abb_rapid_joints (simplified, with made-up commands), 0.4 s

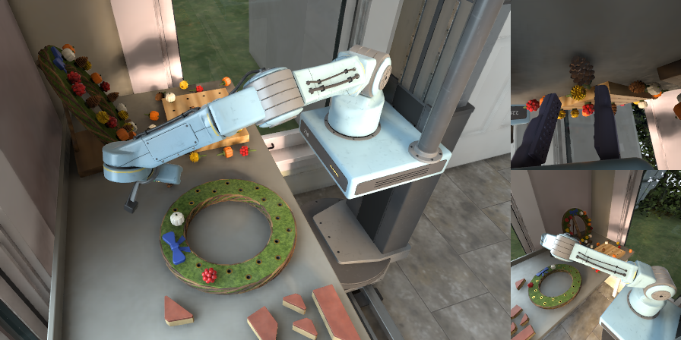R joints -33 71 -49 66 -12 93 89, 642 36 53, -31 -52 -79, 86 -51 0, 36. Torso joints 509. Base. Camera 644 758 724, -25 -68 -69, -94 34 0
MoveAbsJ [-33.4,71.3,-48.7,65.8,-12.4,92.7,89.3], v10, fine, tool0;
g_MoveTo 36.0;
Set_torso [509.0];
Set_base [0.0,0.0,0.0];

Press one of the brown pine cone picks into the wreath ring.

MoveAbsJ [-32.8,72.0,-48.4,65.8,-11.9,92.3,89.4], v20, fine, tool0;
Set_base [0.1,0.1,0.0];
